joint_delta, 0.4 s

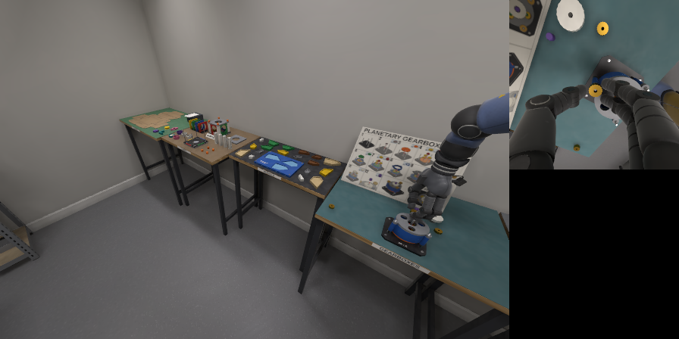R joints -10 130 -24 113 -43 24 -40, 512 -717 96, 0 1 -100, -93 37 1, 23, tips 0 -23 176, 15 22 178, -15 22 178. Torso joints 579. Base. Camera 140 -25 614, 82 -15 -56, -18 -98 -1

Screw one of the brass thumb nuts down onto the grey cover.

R468549470504582517057500t500500500i500500500m500500500 B500500500
